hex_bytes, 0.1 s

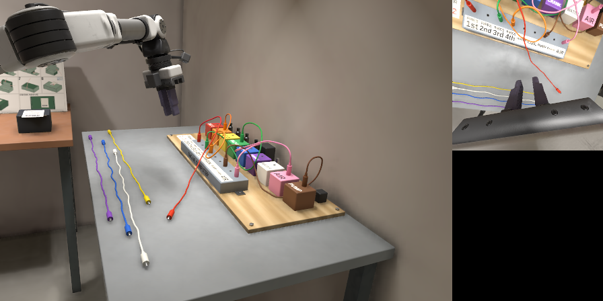R -140 235 980, 25 97 -2, 76 -21 -61, 21. Base. Camera 443, 2 33 94, 100 -6 0

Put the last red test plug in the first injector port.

75C8938347F2742783CEF800800800
